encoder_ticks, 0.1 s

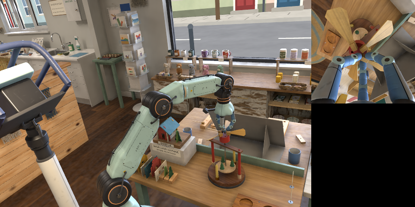R joints 118 42 59 6 83 -34, -283 -553 289, -1 1 -100, 9 -100 -1, 11, tips 0 -13 146, 13 7 146, -12 6 147. Torso joints 282. Base. Camera -686 504 987, 55 -72 -42, -82 -55 -14
3385,2526,2715,2116,2992,1667,11,0,-13,146,13,7,146,-12,6,147,282,0,0,2048

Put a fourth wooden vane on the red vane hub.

3389,2529,2720,2124,2984,1661,0,1,-12,146,7,6,144,-5,5,144,282,0,0,2048
